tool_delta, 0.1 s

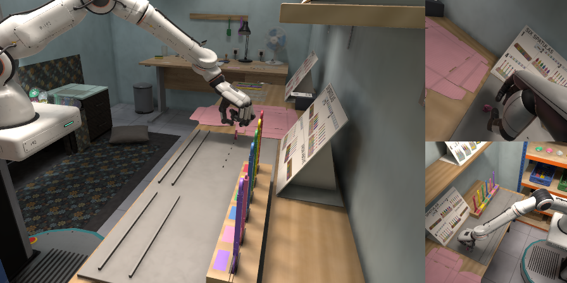R 109 449 1127, 0 100 0, 97 0 -24, 7, tips 24 46 155, 25 87 156, 9 62 105, -14 57 94, -30 55 85. Base. Camera 1315, 1 42 91, 100 -3 0

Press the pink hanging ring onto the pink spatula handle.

R501499517500502500499t500500500i500499501m500500500r500500500l500501500 B500500500
